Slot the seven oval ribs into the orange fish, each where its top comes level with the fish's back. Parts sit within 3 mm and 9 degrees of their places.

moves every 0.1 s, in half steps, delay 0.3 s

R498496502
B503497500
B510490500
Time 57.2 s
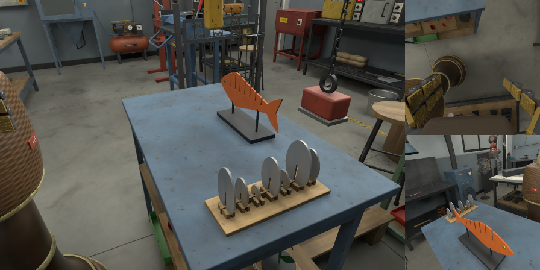C529 R425543320500600500529500404132e371396364

B519481500
B527472500
B534465499
B538461499
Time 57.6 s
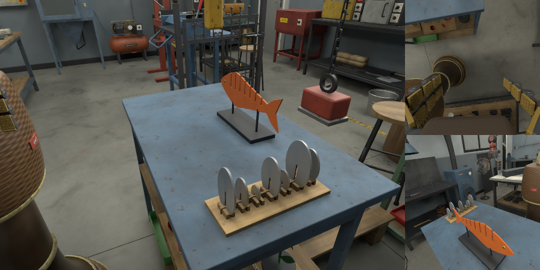C529 R427543318500600500529500404132e373396363

B539460500
B536463500
B531468500
B524476500
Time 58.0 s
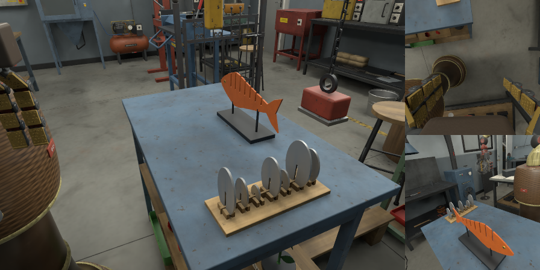C529 R446544308499600500529500404132e390396354

B515485500
hold
hold
hold
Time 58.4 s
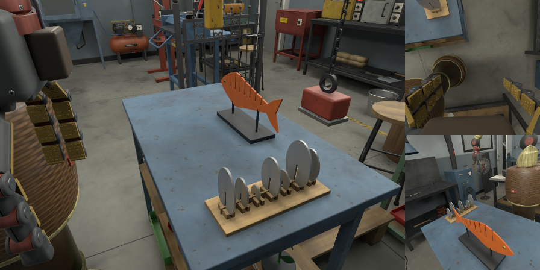C529 R462544299499600500529501404132e406396345

hold
hold
hold
hold
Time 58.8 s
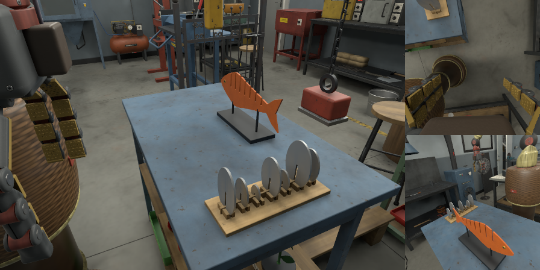C529 R461543300500600500529500404132e407396344

hold
hold
hold
R508498511500498500460
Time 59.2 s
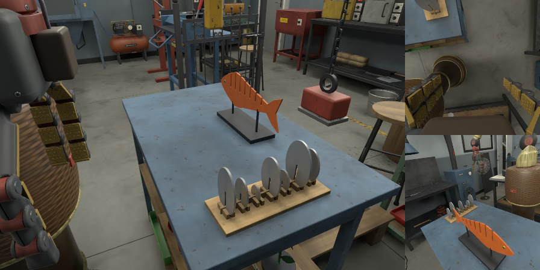C529 R462544299499600500529501404132e408396344

R525500524500498500460
R546500546500496500460
R560502560
R570504570500496498460
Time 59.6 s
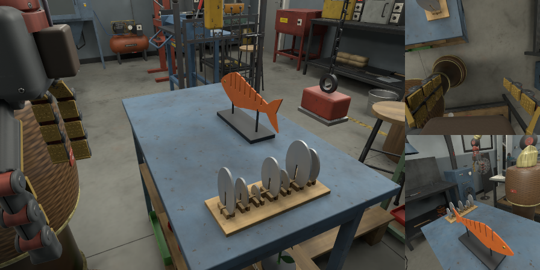C529 R463543301499600500530500404132e408396344

R572506574500496498460
R574506574500496498500
R574508572502496498500
R574510572502496498500
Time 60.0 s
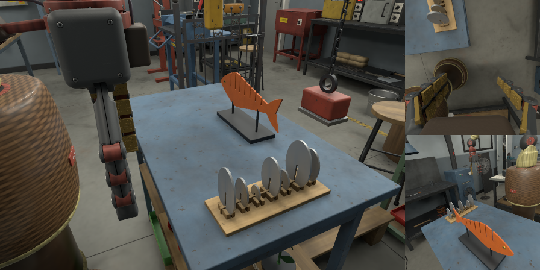C529 R475545311499600500531500405113e415398348

R572514572502496498500
R572514574500496498500
R572516574500496498500
R574518574
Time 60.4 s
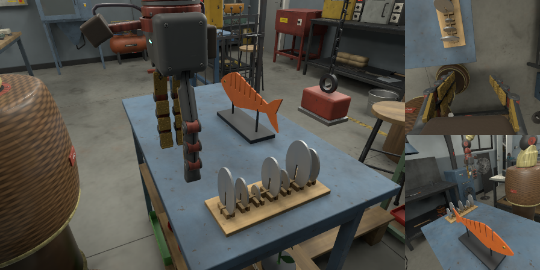C529 R493548328499600500534500406081e425401352

R574520572502496498500
R572522570503496496500
R570524570503496496500
R570528570500496498500
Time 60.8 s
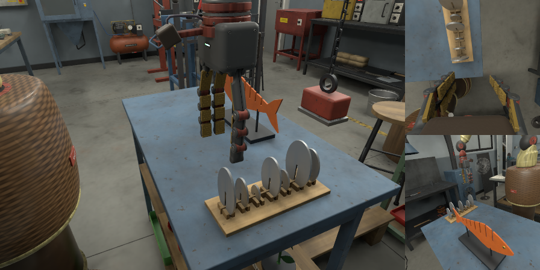C529 R509552343499600499536500407081e436407358

R569530567500496498500
R560530560500496498500
R547526548
R531520533502496498500
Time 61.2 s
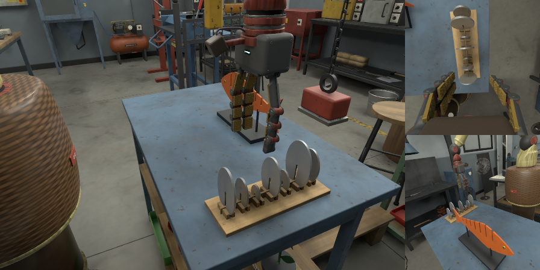C529 R525558358499600499539500408081e447415365

R519512521
R509504509
hold
R498496502500498498500
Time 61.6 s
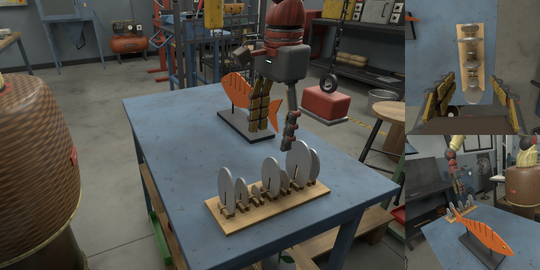C529 R534564367499600500542500409081e456423370

hold
hold
hold
hold
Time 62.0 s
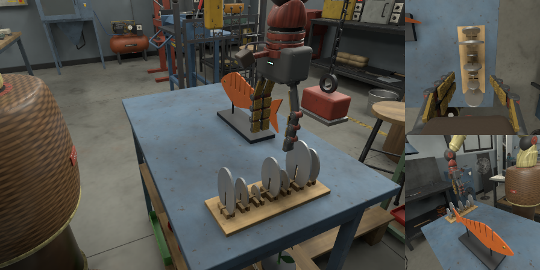C529 R535564368500600500542500409081e457424370

R496496499
R494494499
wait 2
R498496502
hold
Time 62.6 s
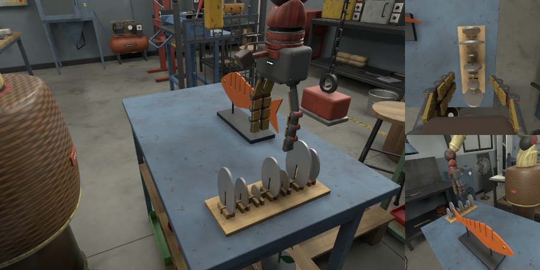C529 R535564368500600500542500409081e456424370

R500504502
R500518502
R502540502
R502562500
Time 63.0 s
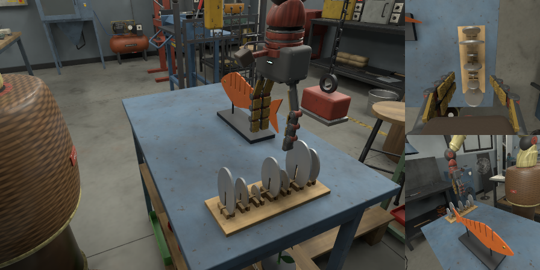C529 R535564368500600500542500409081e456424370

R500578500
R500580500
R498572502
R496558501
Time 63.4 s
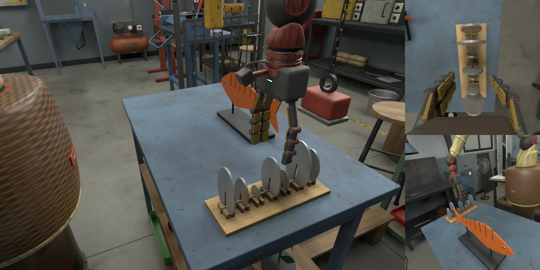C529 R536575368499600500542501409081e460430370

R496542501
R496526501
R498512500
hold
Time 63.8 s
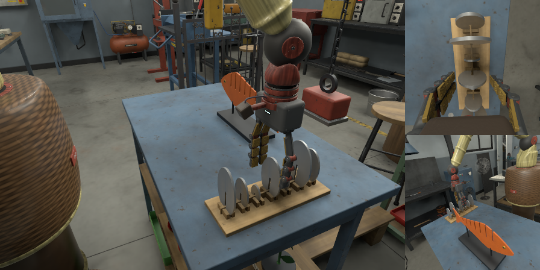C529 R536590368499600500542501409081e466440370

R498498502
R498496502500502500474
hold
R498496500500500500500
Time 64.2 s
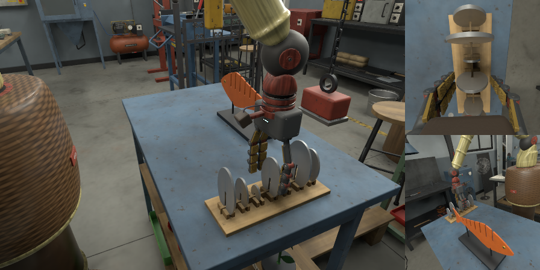C529 R536593368500600500542500409081e468443370

hold
hold
hold
hold
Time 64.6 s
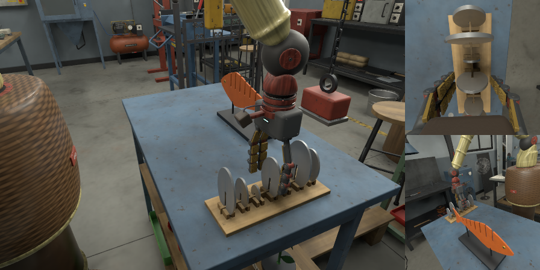C529 R536593368500600500542501409081e468443370

hold
hold
hold
hold
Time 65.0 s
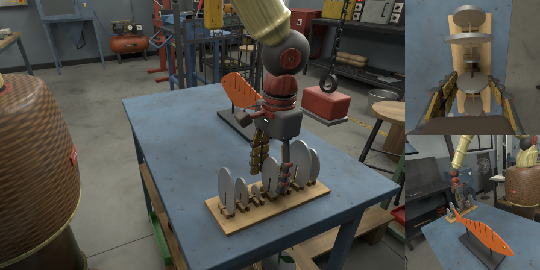C529 R536593368500600500542501409068e468443370

hold
R498480502
R498458502
R497428504
R497410508500498500500
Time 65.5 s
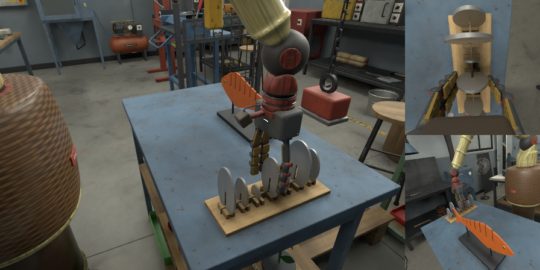C529 R536593368500600500542501409068e468443370

R494408527500486500500
R494418554500472500500
R492432578500466500500
R492440594500466500500
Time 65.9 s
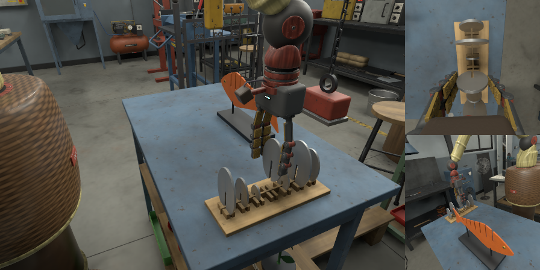C529 R536581369500600500542500409068e463434370

R490448602500466500500
R488452603500464500500
R488456603502464500500
R488460603502466500500
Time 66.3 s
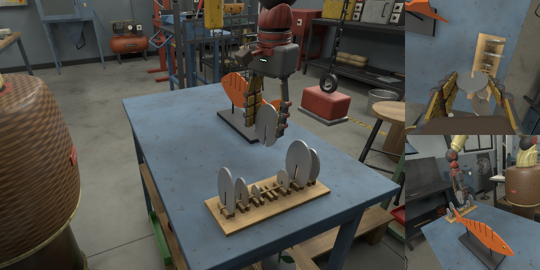C529 R534565386500600500564500423068e457425378

R490462604502466500500
R492464606502466500500
R489468608502466500500
R490470606500464500500
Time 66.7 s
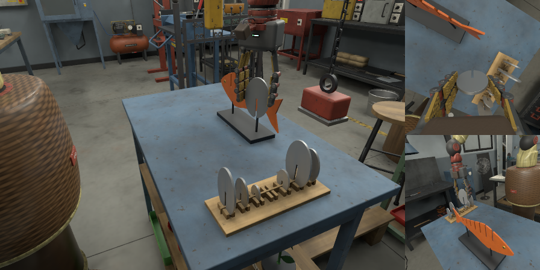C529 R532557408500600500581500442067e452421389

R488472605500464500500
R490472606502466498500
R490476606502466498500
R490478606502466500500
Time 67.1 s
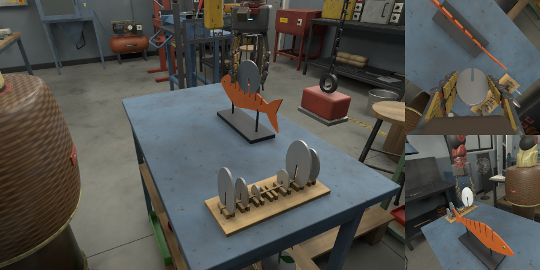C529 R530551431500600499594500465067e449421399

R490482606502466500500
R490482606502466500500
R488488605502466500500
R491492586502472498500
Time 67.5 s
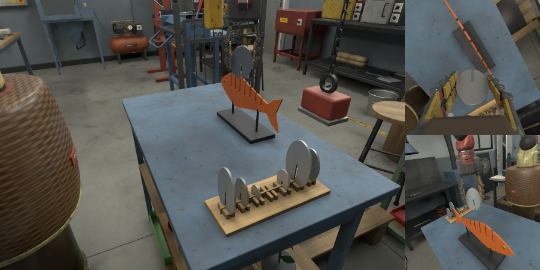C529 R528547454500600500599500490066e448423410

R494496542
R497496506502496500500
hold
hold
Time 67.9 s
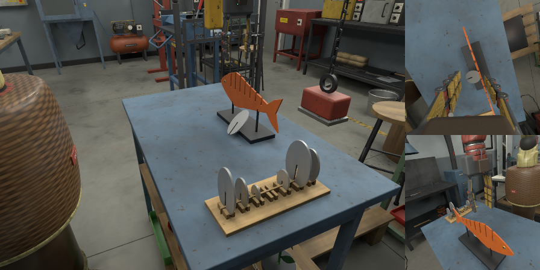C529 R527546475500600500599500512055e447428421

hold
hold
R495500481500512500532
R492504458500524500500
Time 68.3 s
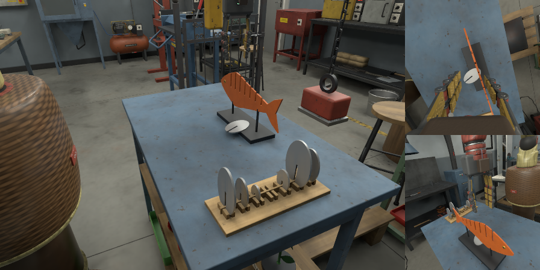C529 R527545474500600501599500512055e447429421

R487510427500528500500
R484514406500528500500
R482520392500528500500
R483520390500528500500
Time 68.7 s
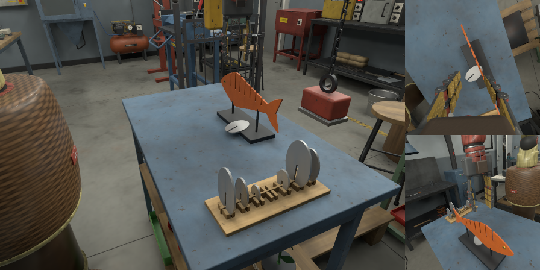C529 R526547470500600501600500501055e447427420

R483520390500528500500
R482520392500528500500
R480520392498528502500
R481518390498528502500
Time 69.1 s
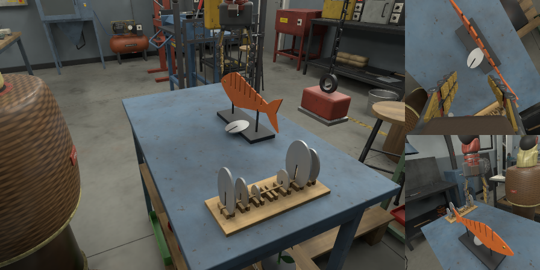C529 R523552447500600501598500481077e445421409

R481518388498528502500
R483518388500528500500
R483520390500528500500
R483518390498528500500
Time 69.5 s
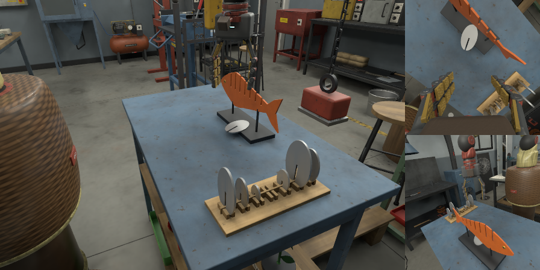C529 R519556425500600501592501461087e445417399

R481518390498528502500
R481518390498528500500
R483518390498528500500
R481516390498528500500
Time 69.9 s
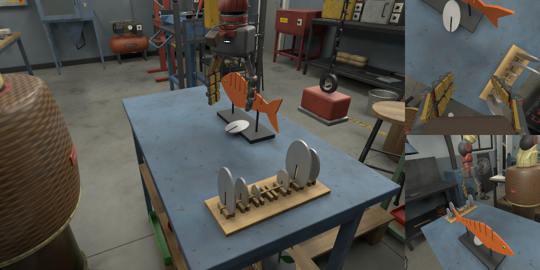C529 R516561401500600501582501443087e444415388

R483514390498528500500
R480514392498528502500
R483512402498530502500
R487510417498528500500
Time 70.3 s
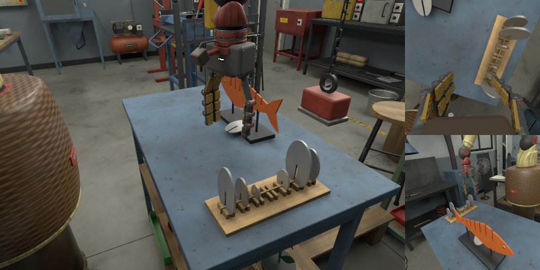C529 R512565378500600501568501427087e444415376

R489506442498528500500
R491502464498526500500
R495498483498516500500
hold
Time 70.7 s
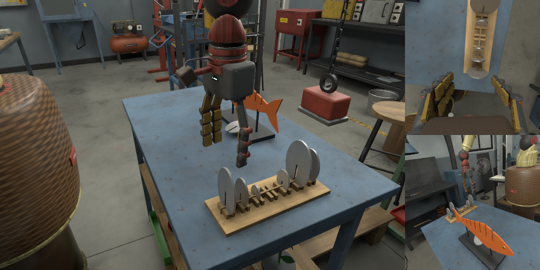C529 R509568359500600501551501414087e445416366

hold
R498496502500500500500
hold
hold
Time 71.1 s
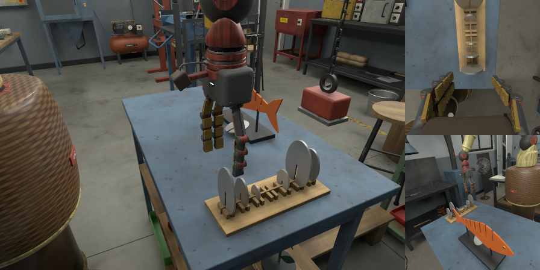C529 R509569355500600501543501409087e445416363

R498514502
R497536504
R497564504
R500578502
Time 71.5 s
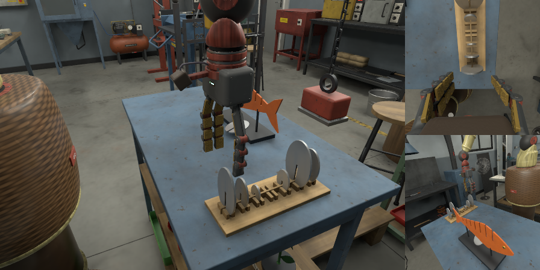C529 R509569355500600501542501409087e445416363

R496578501
R498562500
R496540499
R496524501
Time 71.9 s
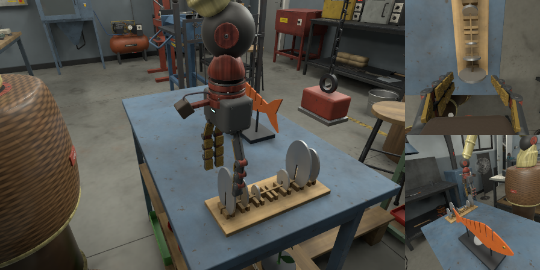C529 R509583355499600501542501409087e451424362

R496510501
hold
hold
R498496502500500500474
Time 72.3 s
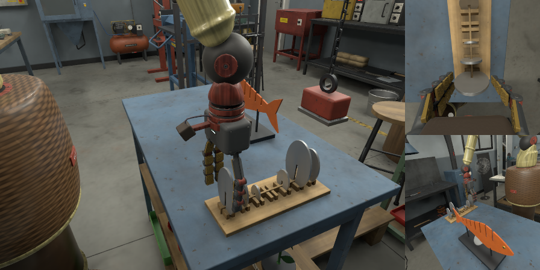C529 R509592355499600501542501409087e456431362

hold
R498496502
hold
hold
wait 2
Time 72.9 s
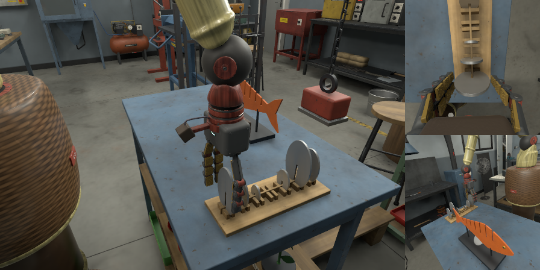C529 R509592355499600501542501409084e457432362

hold
hold
hold
R498480502
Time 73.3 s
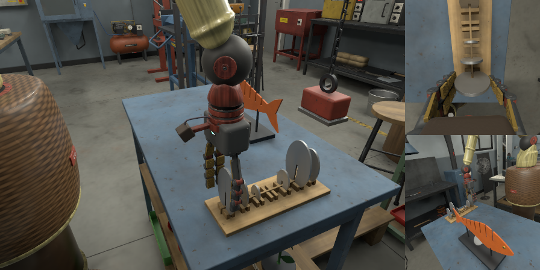C529 R509592355499600501542501409074e457432362

R498458502
R500430502
R499412506500498500500
R502410527500486500500
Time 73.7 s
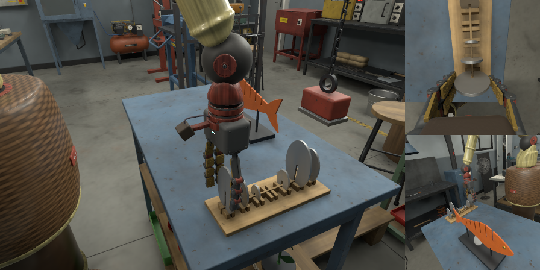C529 R509590355499600501542501409074e456431362

R508420550500474500500
R515432575500466500500
R516442592500464500500
R519448600500464500500
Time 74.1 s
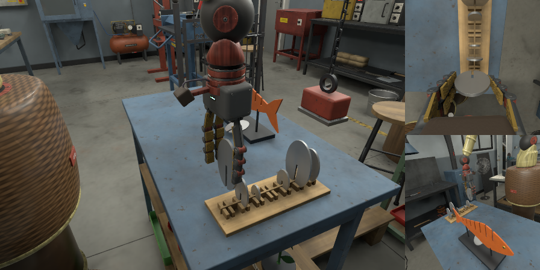C529 R509574359500600501548501412074e448421364

R519454602500466500500
R519460602502466500500
R518462604502466500500
R518464604502464498500
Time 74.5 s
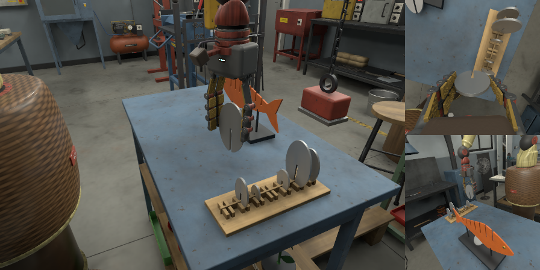C529 R513563378499600500569500428074e444415374

R518468604502464498500
R520468604502466500500
R520470604502466500500
R520472604502464498500
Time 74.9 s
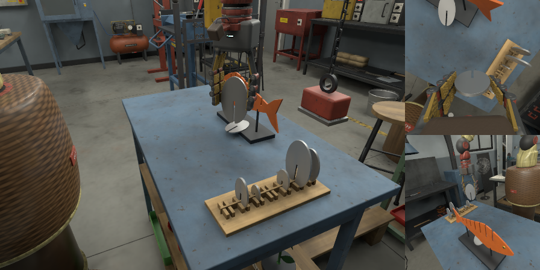C529 R517556400499600500585500448074e443413384

R520472604502464498500
R519474602502466500500
R521476602502466498500
R521478602502466498500
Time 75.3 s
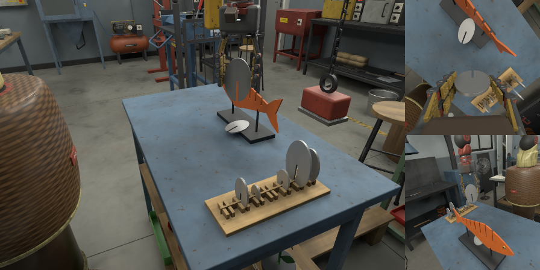C529 R522551422499600500596501472074e444415395

R520478604502466498500
R520482604502466500500
R521484602502464500500
R518488590502464498500
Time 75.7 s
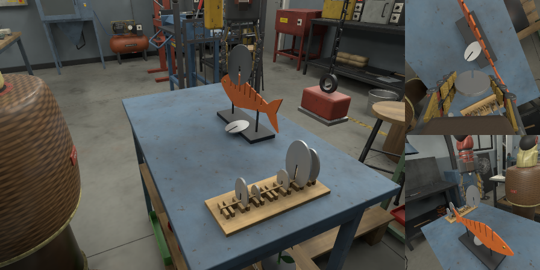C529 R527546445499600500600501497074e446419405

R515490575502466498500
R508490552502466498500
R503492533502468498500
R502492514502480498500
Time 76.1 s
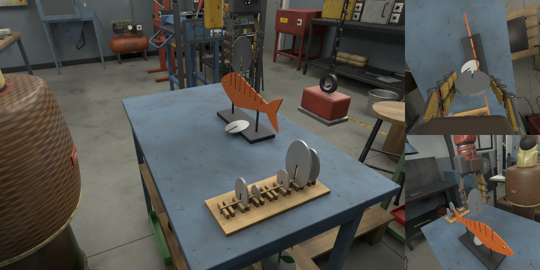C529 R531545466499600499597501523074e449427416

hold
hold
hold
hold
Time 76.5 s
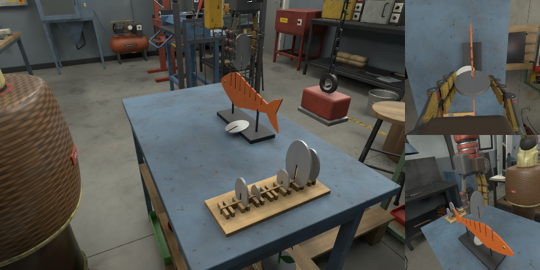C529 R532544473499600500592500540074e450431421

hold
R499496496
R497496493
hold
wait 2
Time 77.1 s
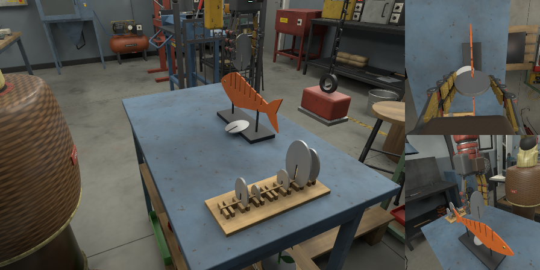C529 R532544473500600500592500540074e450431421

R498504498
R498516498498500500500
R499526496
R498530498
